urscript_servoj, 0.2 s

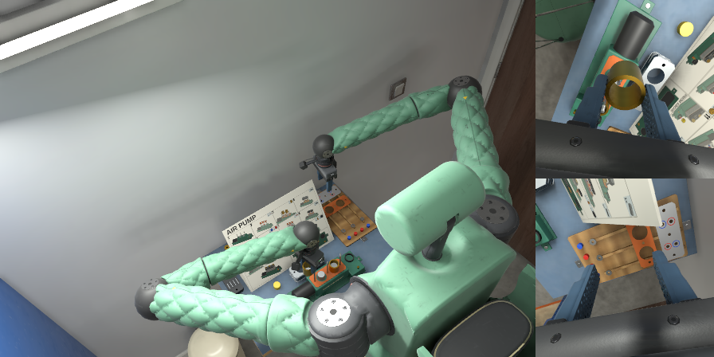R joints 91 46 -108 115 -97 74 -13, 683 -173 265, -1 0 -100, 99 -13 -1, 59. L joints 73 42 -101 139 -116 85 24, 438 86 225, -1 1 -100, 97 26 0, 38. Torso joints 897. Base. Camera -205 496 1636, 58 -28 -76, -53 -84 -10
servoj([1.5934, 0.8049, -1.8932, 2.0020, -1.6873, 1.2832, -0.2245]) # right
rq_move(118) # right
servoj([1.2756, 0.7414, -1.7687, 2.4283, -2.0172, 1.4894, 0.4211]) # left
rq_move(167) # left
set_torso([0.897])
set_base([0.000, 0.000, 0.0000])

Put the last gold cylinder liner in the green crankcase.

servoj([1.5810, 0.8026, -1.9011, 1.8957, -1.6802, 1.2597, -0.3908]) # right
servoj([1.2614, 0.6561, -1.7310, 2.3981, -1.9949, 1.5251, 0.6226]) # left
rq_move(178) # left
set_base([0.000, 0.000, -0.0005])
